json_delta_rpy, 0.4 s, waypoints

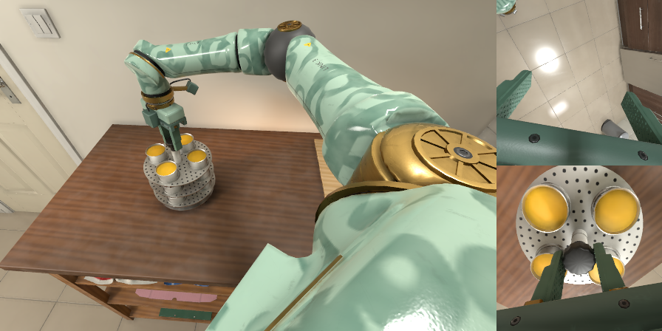R 541 -332 208, 0 0 -100, -100 6 0, 35. L 350 208 328, -19 48 -86, 4 88 48, 110. Base. Head -53 46. Camera 87 -65 614, 42 -56 -72, -80 -60 0

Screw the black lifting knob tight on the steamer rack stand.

{"right": {"position": {"x": 0.0, "y": -0.9, "z": -0.2}, "rotation": {"roll": -0.1, "pitch": 0.0, "yaw": -52.0}, "grip": 0.30}, "left": {"position": {"x": 0.6, "y": 0.4, "z": -0.2}, "rotation": {"roll": -0.5, "pitch": -0.6, "yaw": 0.1}}, "base": {"forward": 0.1, "left": 0.1, "turn_left": 0.1}}
